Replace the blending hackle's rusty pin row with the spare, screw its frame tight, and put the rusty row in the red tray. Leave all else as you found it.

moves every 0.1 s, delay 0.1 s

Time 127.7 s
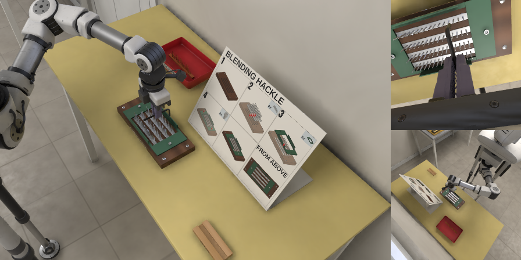C551 R470723446500600500569500428004e395663495

R512501475500445500500e524502492
R511502477500446499500e521501492
R510504479500451499500
R509505479500459500500
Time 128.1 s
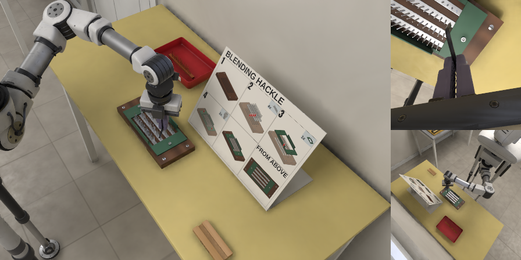C551 R475724437500600500599500489004e402664492

R510511479500476500500
R510517480
R506521488
R502521495
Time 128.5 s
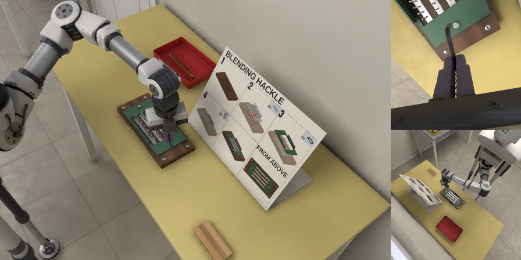C551 R479729427500600500596500527004e411662487

R500513499
R500505500
hold
R500499500500499500500
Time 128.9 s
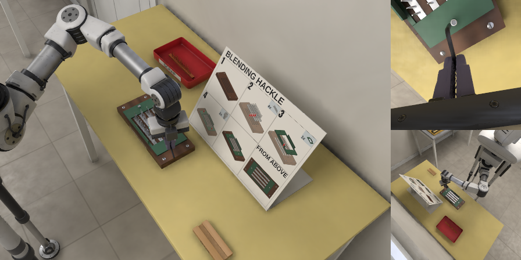C551 R479734427500600500596500527004e412664487

hold
hold
R503504501
R505508502
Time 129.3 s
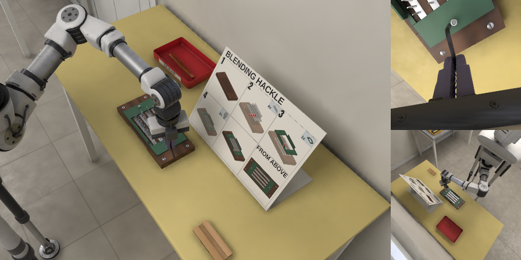C551 R479734427500600500596500528004e412664487

R504508501
R502505500
R500503500
R500503500
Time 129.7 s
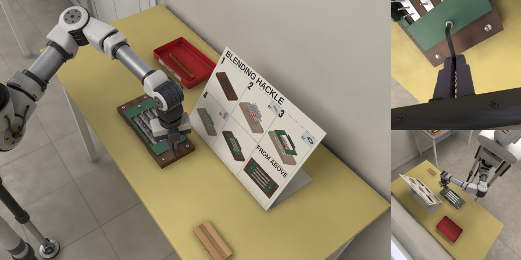C551 R481737427500600500596500528004e413665487

hold
R500501500
hold
hold
R496500499500509500500
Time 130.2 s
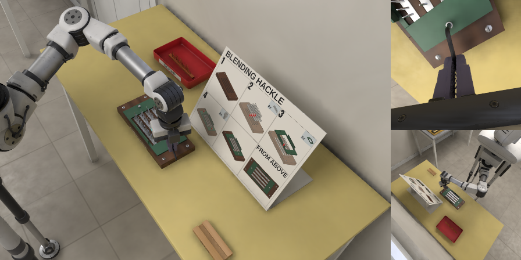C551 R481737427500600500596500528004e413665487

R493500499500518500500
R490500499500523501500
R489501500500524501500e494507506
R489501501500524501500e494508506
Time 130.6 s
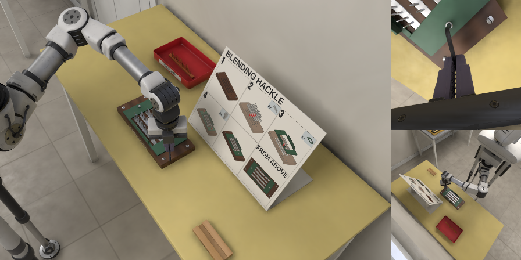C551 R478737427500600500600500503004e412666488

R489501502500524501500e493507506
R489501503500524501500e493506506
R488501504500524501500
R488501506500524501500
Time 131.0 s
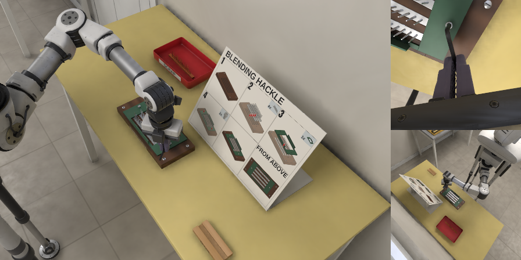C551 R474737428501600500593499464004e408670491

R489501507500524502500
R489501508501524502500
R489501509501524502500
R490501510501524502500
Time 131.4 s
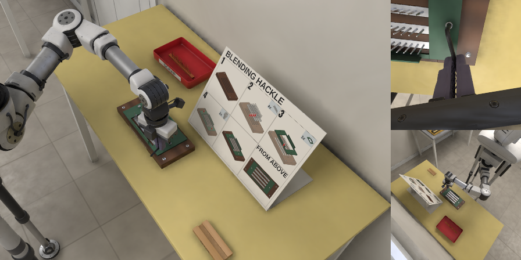C551 R470737430501600499575498434004e405672493

R490501511501524502500
R491501513501524501500
R492501514501524501500
R493501515502524502500
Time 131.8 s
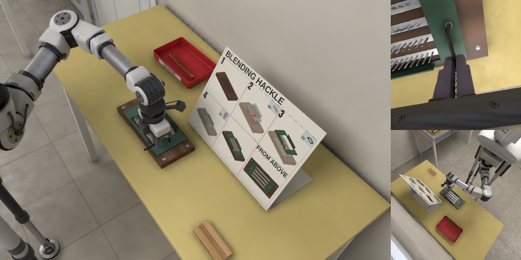C551 R468737433501600498548497412004e401674496

R495501515503523502500
R496501516502522501500
R497501515502519501500e493507504
R498501513502511501500
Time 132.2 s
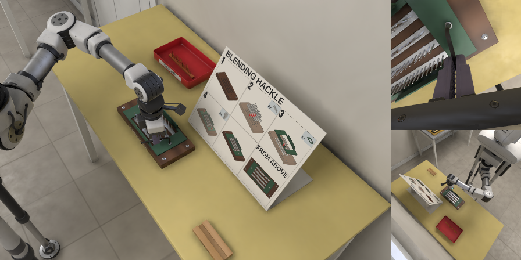C551 R467737435501600497521497402004e399676497

R498501510503504501500
hold
hold
R499501505503496501500
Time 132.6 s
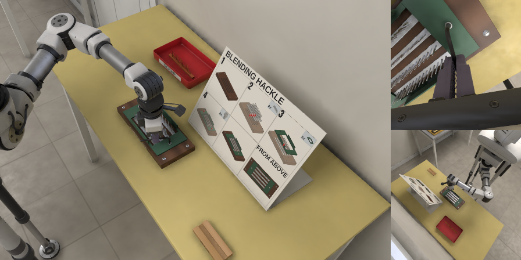C551 R467737436501600498515498401004e398678497

R500501502503492501500
R500501499502491501500
R500501497501491501500
R500501498501494501500
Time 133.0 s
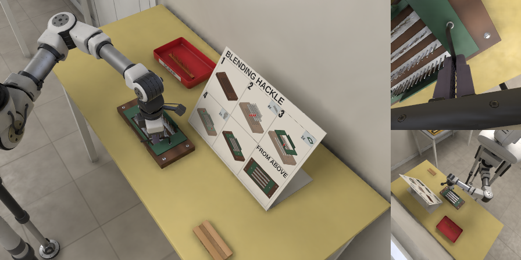C551 R467737436500600499525499403004e400676497

hold
hold
hold
R500497500
R500494499500498500500
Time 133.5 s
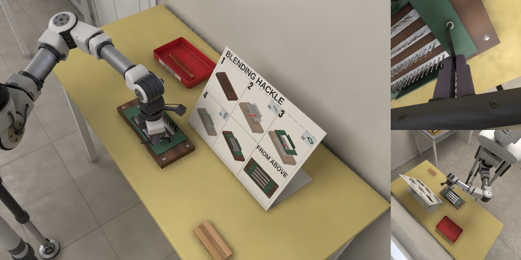C551 R467737435500600500527500404004e400676496

R502492496500489500500
R504492491500478500500
R508494487500465500500
R510497486500455499500
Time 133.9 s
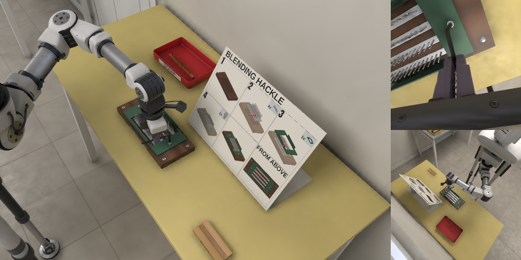C551 R468734433499600500547500412004e403672494

R511500489500452499500
R510500492500454500500
R508500495500463500500
R504500498500475500500
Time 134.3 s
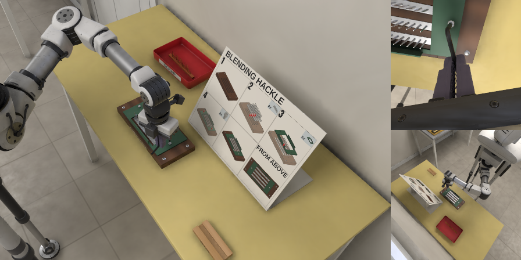C551 R473734428500600500592500460004e408666490

R502500499500487499500
hold
hold
hold
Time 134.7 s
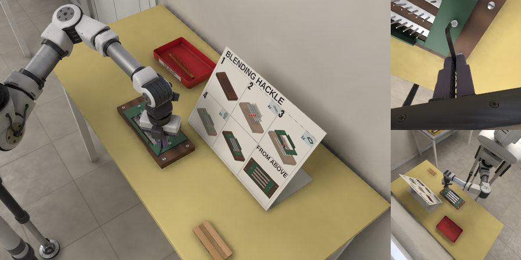C551 R473734428500600500597500476004e408665490

R502504499500499501500
R505508498
R504507498500499500500
R502505499
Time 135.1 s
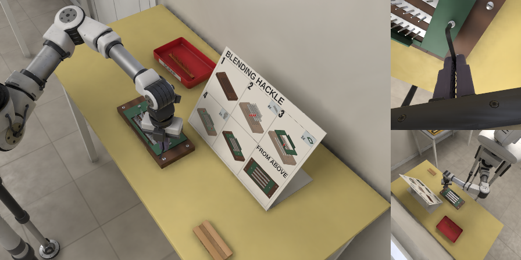C551 R475736427499600500597501477004e409666489

R500503500
R500503500
hold
R500501500
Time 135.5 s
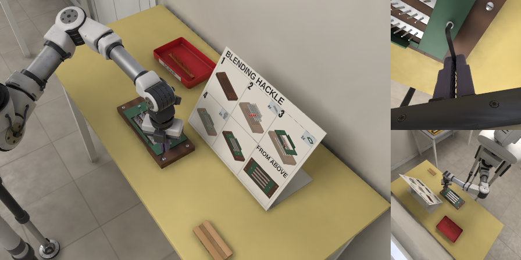C551 R475737427500600500597500477004e410667489

hold
hold
R495500502500508501500e497507504
R491500504500517501500e493507506
R488500506500521501500
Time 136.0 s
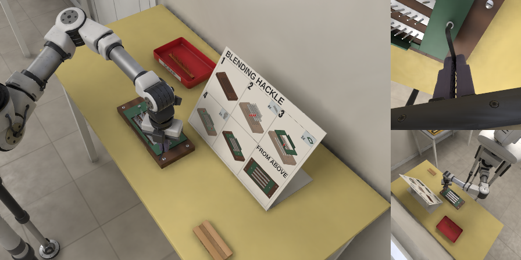C551 R474737428500600500595500469004e409668490

R486500509500522501500
R485500511501524502500
R486500512501524502500
R488500513502524503500
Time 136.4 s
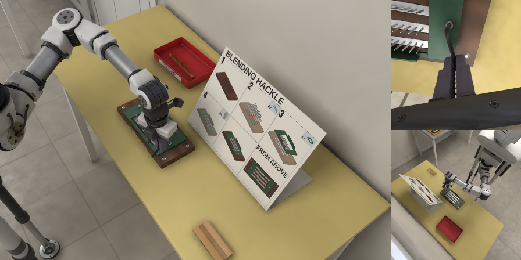C551 R471738429502600499581498441004e405670493

R489500514502523503500
R490500515502521503500
R491500515502518502500
R493500513503512502500
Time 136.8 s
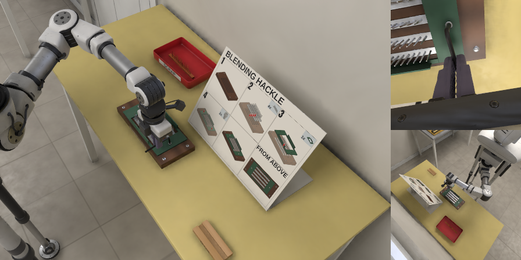C551 R469738432502600497557497418004e401673495

hold
hold
R497500507503496502500
R499500503503493502500
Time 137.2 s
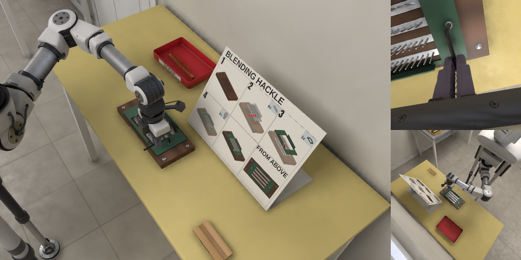C551 R468738432502600498554497416004e401673495

R501500500502491502500
R502500498502490502500
hold
R501500500501497500500
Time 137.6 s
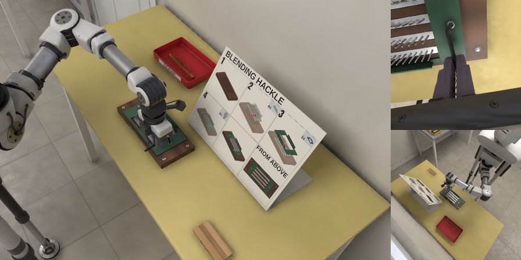C551 R469737431499600500563500423004e404672494

R500500500
hold
R500497500
R500493501
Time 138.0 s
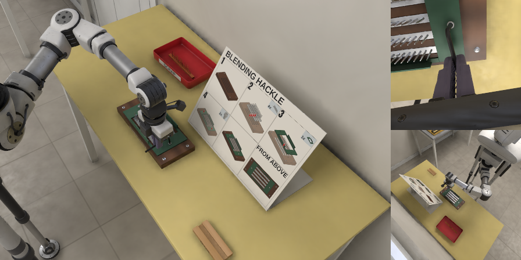C551 R469737431500600500564500423004e404671494

R499483502
R497475505
R492472516e482492505
R487475528500498501500
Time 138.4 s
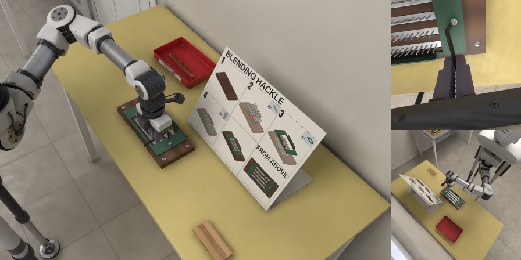C551 R468730433500600500564500423004e402668494

R481483538499490506500
R477490544499482511500
R475495548499481512500
R475498550500483510500
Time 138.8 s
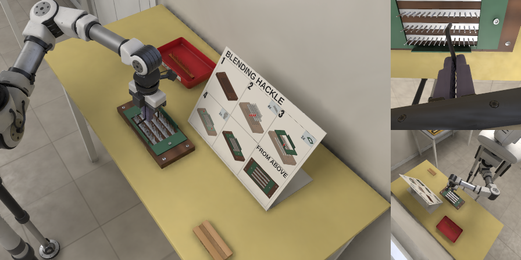C551 R460723450490599498576506435004e390666497

R474499551501484509500
R474499551501485510500
R474499551502486510500e476499502
R474499551502486509500e479500501
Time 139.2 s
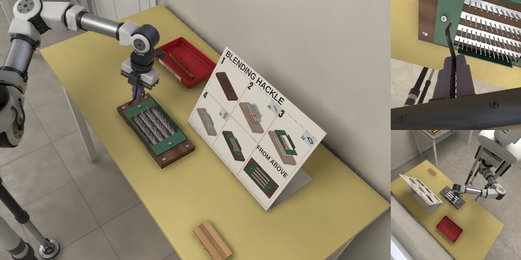C551 R448723474476597495588520456004e375665499

R474500551503486509500e482498500
R475499551503486509500e486496499
R475499550504486510500e490497499
R475499551504486510500
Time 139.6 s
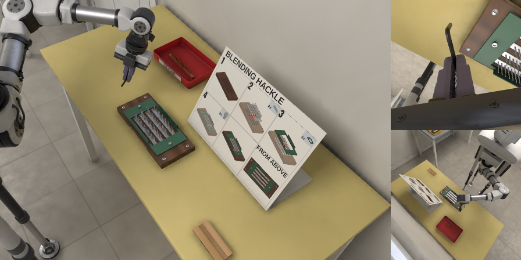C551 R438722495465593492591533476004e368664499

R475499551505487510500
R475499551505487510500
R475500549506486511500e506493498
R476502547507485511500e511490497
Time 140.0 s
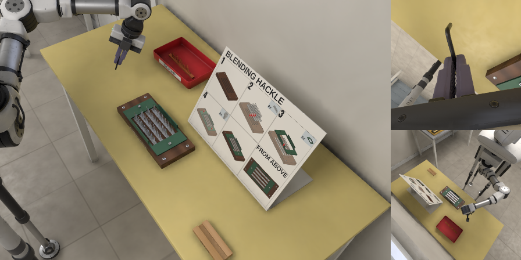C551 R429722514455589490589545495004e367663499

R478508543508486511500e514497499
R481515538507488510500
R486524531504493506500e511513504
R490530523e509507502
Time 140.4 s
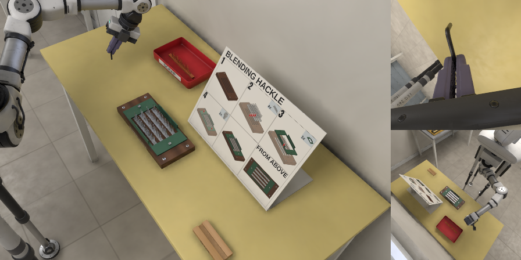C551 R420726532444582488580557516004e372663499

R494532514
R497532508
R499530504
R500525502
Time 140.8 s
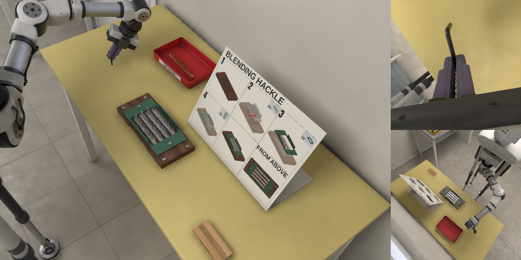C551 R417741538444582488580558517004e375669501

R501517500
R501511500501500498500
R503508501503500490500
R506508502504501480500
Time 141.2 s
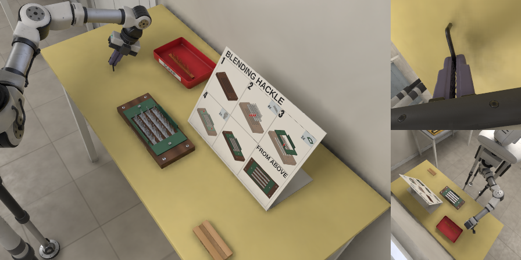C551 R418746538446583489581556517004e375672501

R507511502506501470500e443502499
R508514502507500465500e430509495
R506512502506500469500
R504508501504500477500
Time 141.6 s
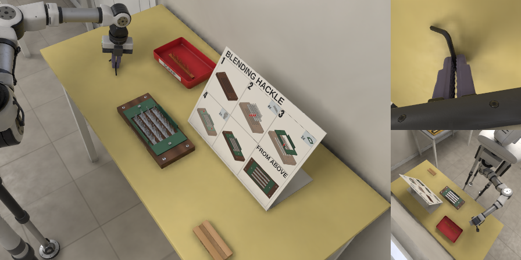C551 R420751539484599497597517520005e354672501

R503504500502500487500
R501503500
hold
hold
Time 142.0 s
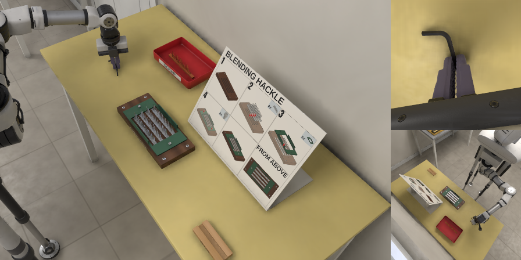C551 R421751539500600500598501520004e342675499

R500500500
hold
hold
hold
R500500500500500500514
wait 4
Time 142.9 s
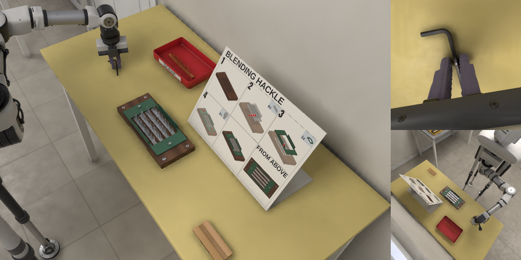C551 R421751539500600500598500520018e342675499

hold
R500497500
R501487500
R499476499500500500504
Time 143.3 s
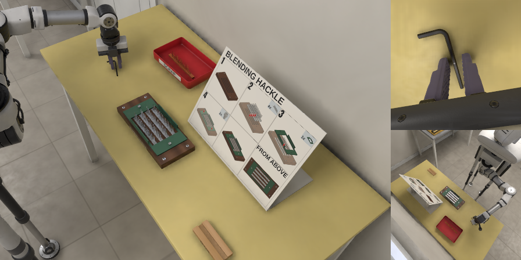C551 R421751539500600500598501520018e342674499

R496467497
R491461493500500500516
R485458489
R482461488500500500511e481482487
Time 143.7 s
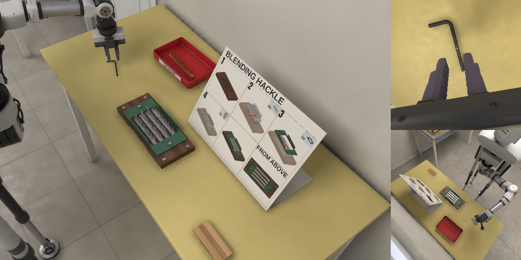C551 R419736537500600500598500520034e338665494

R485470490e483495491
R490481493e488504496
R496492497e494505499
hold
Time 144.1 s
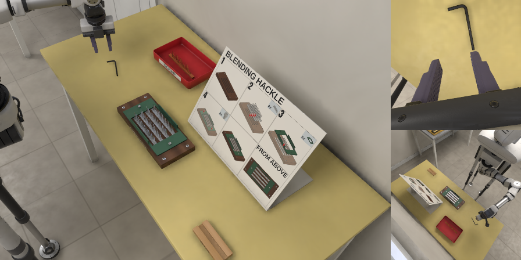C551 R413725533500600500598500520040e333664492

hold
hold
hold
hold
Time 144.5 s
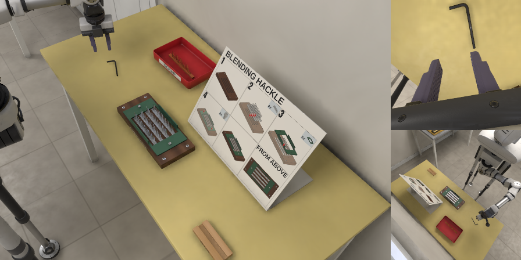C551 R413725533500600500598500520040e333664492

hold
hold
hold
hold
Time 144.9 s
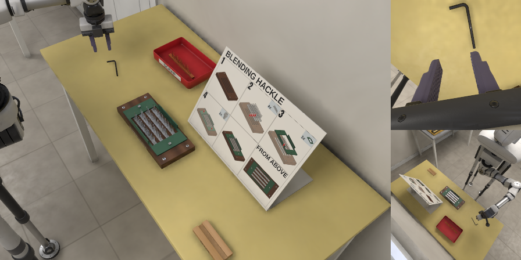C551 R413725533500600500598500520040e333664492

hold
hold
hold
hold
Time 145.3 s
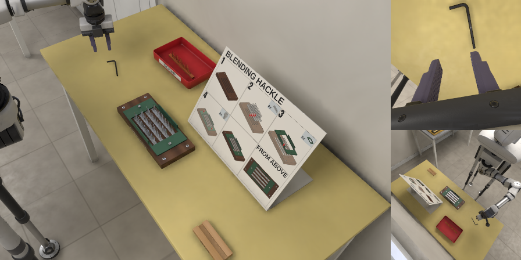C551 R413725533500600500598500520040e333664492

done
